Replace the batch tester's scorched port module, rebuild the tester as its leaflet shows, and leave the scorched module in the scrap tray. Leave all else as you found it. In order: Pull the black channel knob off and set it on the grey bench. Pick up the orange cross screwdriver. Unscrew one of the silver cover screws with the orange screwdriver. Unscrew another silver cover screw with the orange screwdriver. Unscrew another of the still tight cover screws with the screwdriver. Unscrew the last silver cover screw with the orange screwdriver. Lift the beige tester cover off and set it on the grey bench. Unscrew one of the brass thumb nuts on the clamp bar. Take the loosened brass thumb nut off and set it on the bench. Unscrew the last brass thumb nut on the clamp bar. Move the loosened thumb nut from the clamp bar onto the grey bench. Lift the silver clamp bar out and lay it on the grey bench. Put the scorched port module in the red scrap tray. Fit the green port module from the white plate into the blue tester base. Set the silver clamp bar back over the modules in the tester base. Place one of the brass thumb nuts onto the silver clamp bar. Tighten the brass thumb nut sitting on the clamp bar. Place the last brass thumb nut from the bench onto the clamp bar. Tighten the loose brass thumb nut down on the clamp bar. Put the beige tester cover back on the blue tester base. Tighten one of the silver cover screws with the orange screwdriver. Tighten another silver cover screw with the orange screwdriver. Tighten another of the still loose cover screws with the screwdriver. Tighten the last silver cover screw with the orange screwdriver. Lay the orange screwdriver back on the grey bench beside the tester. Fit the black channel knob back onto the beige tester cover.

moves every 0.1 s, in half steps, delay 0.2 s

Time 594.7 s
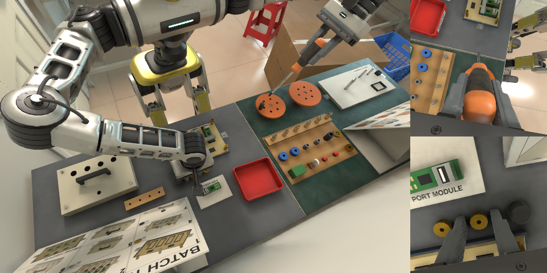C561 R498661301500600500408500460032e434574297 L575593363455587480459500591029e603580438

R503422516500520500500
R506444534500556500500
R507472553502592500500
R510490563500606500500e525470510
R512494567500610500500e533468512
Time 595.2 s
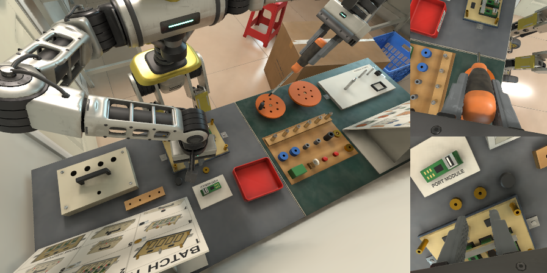C561 R499644306500600500401500489029e432564299 L575593363455587480459500591029e603580438

R510494567500610500500e533470512
R508494565502608500500e535472514
R508494557502594500500
R507496545500574500500
R504498524500542500500
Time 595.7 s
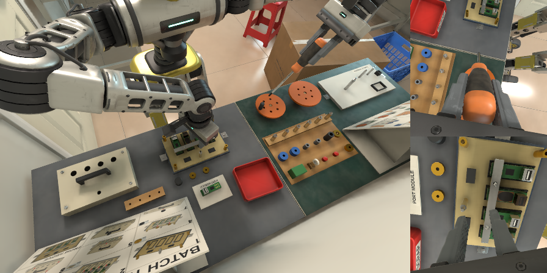C561 R502642324500600500437500578029e440555302 L575593363455587480459500591029e603580438

R499500508500516500500
hold
hold
R494518496
R488536493
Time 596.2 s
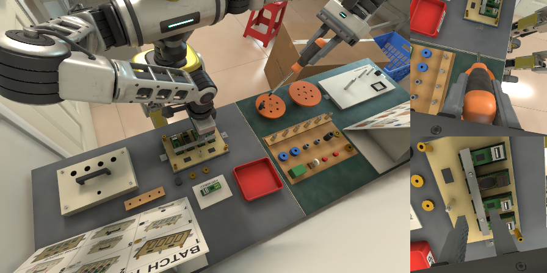C561 R502642328500600500460500592029e444553304 L575593363455587480459500591029e603580438

R486548495
R488552497
R494544500
R498532498
R500516500
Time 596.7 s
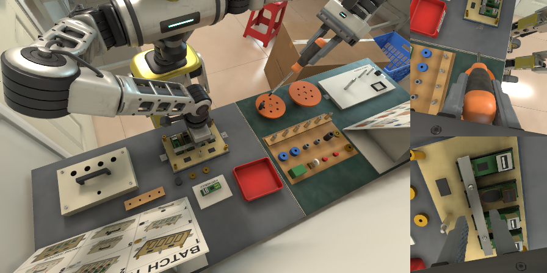C561 R500653327500600500460500592029e445558302 L575593363455587480459500591029e603580438

hold
hold
R500500500500500500471
hold
hold
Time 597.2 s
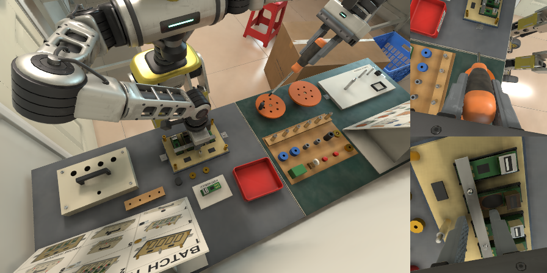C561 R500656327500600500460500592029e446560301 L575593363455587480459500591029e603580438

hold
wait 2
R500476500e492480505
R496452498500494500500e479468509
R477446488500472500500
R453456477500448500500
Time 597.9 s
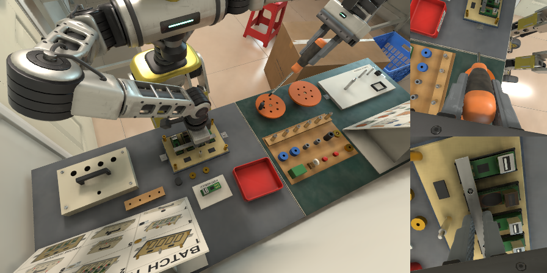C561 R500652327500600500460500591013e445559302 L575593363455587480459500591029e603580438

R430474465500424500500
R414494460500406502500
R409502456500396502500e380538502
R409502456500394500500e369566509
R411504458500398500500e372576522
